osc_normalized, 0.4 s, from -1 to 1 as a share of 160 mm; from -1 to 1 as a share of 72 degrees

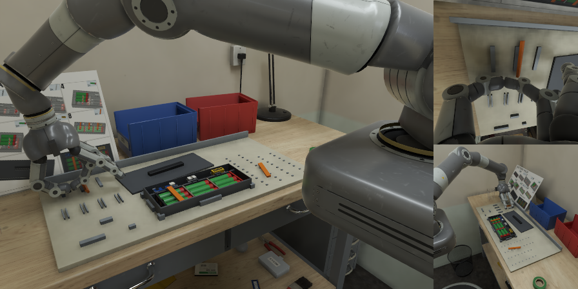R 660 350 34, -3 -19 -98, -12 -97 19, 0, tips 0 -14 157, 30 109 168, 0 6 159, -30 110 168. Base. Camera -79 515 436, 71 -59 -39, -64 -77 1

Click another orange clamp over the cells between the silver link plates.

[-0.017, -0.146, 0.000, 0.035, -0.007, 0.041, 0.82, 0.000, -0.029, 0.002, 0.000, 0.078, -0.058, 0.000, 0.077, 0.007, 0.000, 0.072, -0.055, 0.000, 0.000, 0.000]
